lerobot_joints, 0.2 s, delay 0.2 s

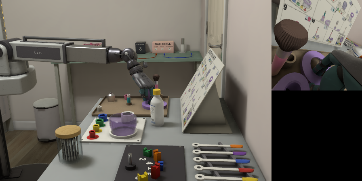R joints 25 88 193 -24 -58 41, 728 -372 23, 0 0 -100, 51 -86 0, 22, tips 15 29 122, 24 65 123, 7 66 122, -8 31 75, -17 31 66. Torso joints 595. Base. Camera 495 -1719 466, 13 95 -28, 99 -14 -4
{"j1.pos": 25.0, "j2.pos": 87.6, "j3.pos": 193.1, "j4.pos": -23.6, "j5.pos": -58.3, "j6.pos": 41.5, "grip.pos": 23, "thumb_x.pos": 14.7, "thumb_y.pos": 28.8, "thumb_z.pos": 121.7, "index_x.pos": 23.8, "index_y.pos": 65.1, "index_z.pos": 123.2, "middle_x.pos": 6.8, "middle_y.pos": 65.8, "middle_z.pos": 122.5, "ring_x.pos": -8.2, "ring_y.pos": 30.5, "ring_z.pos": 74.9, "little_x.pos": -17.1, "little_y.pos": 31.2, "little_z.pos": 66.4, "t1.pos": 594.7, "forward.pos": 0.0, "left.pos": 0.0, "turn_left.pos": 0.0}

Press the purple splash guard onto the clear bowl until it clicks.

{"j1.pos": 27.6, "j2.pos": 89.6, "j3.pos": 172.6, "j4.pos": -21.7, "j5.pos": -59.1, "j6.pos": 37.7, "grip.pos": 7, "thumb_x.pos": 17.9, "thumb_y.pos": 50.9, "thumb_z.pos": 113.1, "index_x.pos": 22.1, "index_y.pos": 52.0, "index_z.pos": 120.0, "middle_x.pos": 5.7, "middle_y.pos": 54.8, "middle_z.pos": 118.5, "ring_x.pos": -8.1, "ring_y.pos": 28.9, "ring_z.pos": 68.9, "little_x.pos": -15.8, "little_y.pos": 29.9, "little_z.pos": 59.7, "t1.pos": 594.7, "forward.pos": -0.2, "left.pos": 0.1, "turn_left.pos": 0.0}
